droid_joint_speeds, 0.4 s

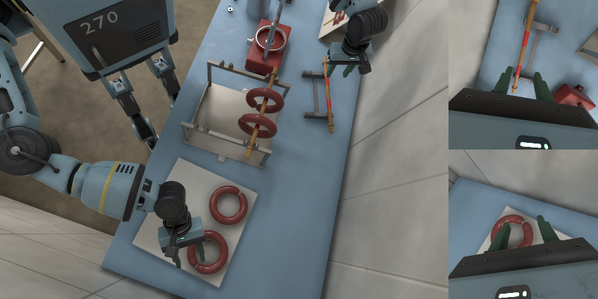R joints 85 16 -95 60 -147 60 84, 697 -169 99, 67 -21 -71, -31 -95 -1, 56. L joints 103 71 -107 83 87 -72 -22, 467 542 147, 6 8 -100, -58 -81 -10, 44. Torso joints 499. Base. Camera 675 -81 851, -25 21 -95, 54 84 4

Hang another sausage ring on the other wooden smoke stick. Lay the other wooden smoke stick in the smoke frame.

[0.00, 0.00, 0.00, 0.00, 0.00, 0.00, 0.00, 0.49, -0.11, -0.07, 0.00, -0.13, 0.02, 0.11, -0.05, 0.60, 0.000, 0.000, 0.000, 0.000]
